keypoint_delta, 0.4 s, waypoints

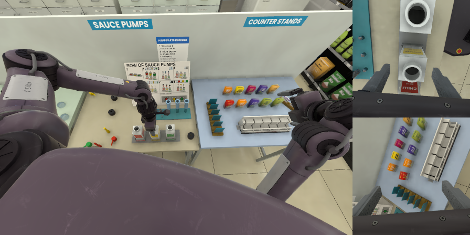R 411 388 261, 20 77 61, 44 49 -75, 110. L -129 662 317, 0 100 0, 3 0 -100, 76. Base. Camera 1580, 0 87 50, 100 0 0

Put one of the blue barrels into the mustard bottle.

R500500500 L542465556487501527513501474 B501501500
